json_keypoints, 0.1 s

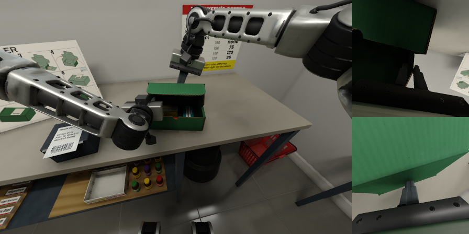R 552 -12 141, 7 26 -96, 3 97 26, 0. L 486 97 116, 96 1 -28, -1 100 -1, 17. Base. Head 0 42. Camera 124 0 364, 74 0 -67, 0 -100 0
{"right": {"points": [542.7, -42.8, 256.5, 551.4, -21.5, 138.3, 551.9, -2.2, 143.5]}, "left": {"points": [370.9, 95.5, 150.3, 485.7, 114.9, 116.1, 486.2, 78.1, 116.7]}, "base": [0.0, 0.0, 0.000], "head": [0.002, 0.735]}

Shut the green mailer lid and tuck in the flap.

{"right": {"points": [542.2, -43.0, 256.4, 550.7, -21.7, 138.1, 551.2, -2.4, 143.3]}, "left": {"points": [358.1, 97.8, 166.6, 470.2, 116.7, 123.6, 470.2, 78.4, 123.9]}}
